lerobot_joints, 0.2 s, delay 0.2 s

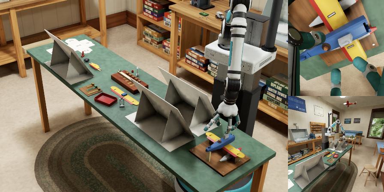R joints -34 40 113 -6 25 -47, 463 262 174, 6 -2 -100, 7 100 -1, 59, tips 0 -38 147, 113 -37 129, 22 30 146, -22 30 147, -112 -37 130. Torso joints 868. Base. Camera 1960 1074 1395, -62 -57 -53, -68 73 0
{"j1.pos": -33.7, "j2.pos": 39.9, "j3.pos": 112.6, "j4.pos": -6.0, "j5.pos": 25.5, "j6.pos": -46.7, "grip.pos": 37, "thumb_x.pos": 0.0, "thumb_y.pos": -38.2, "thumb_z.pos": 146.5, "index_x.pos": 113.1, "index_y.pos": -36.5, "index_z.pos": 129.0, "middle_x.pos": 21.9, "middle_y.pos": 29.8, "middle_z.pos": 146.4, "ring_x.pos": -21.9, "ring_y.pos": 29.8, "ring_z.pos": 146.9, "little_x.pos": -111.6, "little_y.pos": -36.6, "little_z.pos": 130.0, "t1.pos": 868.1, "forward.pos": 0.0, "left.pos": 0.0, "turn_left.pos": 0.0}

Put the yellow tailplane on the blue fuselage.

{"j1.pos": -26.9, "j2.pos": 34.5, "j3.pos": 110.8, "j4.pos": -5.2, "j5.pos": 33.7, "j6.pos": -69.6, "grip.pos": 38, "thumb_x.pos": 0.0, "thumb_y.pos": -38.2, "thumb_z.pos": 146.2, "index_x.pos": 113.0, "index_y.pos": -36.6, "index_z.pos": 129.7, "middle_x.pos": 22.6, "middle_y.pos": 30.8, "middle_z.pos": 146.5, "ring_x.pos": -22.5, "ring_y.pos": 30.8, "ring_z.pos": 146.9, "little_x.pos": -111.8, "little_y.pos": -36.7, "little_z.pos": 129.9, "t1.pos": 868.1, "forward.pos": 0.1, "left.pos": 0.1, "turn_left.pos": 0.0}
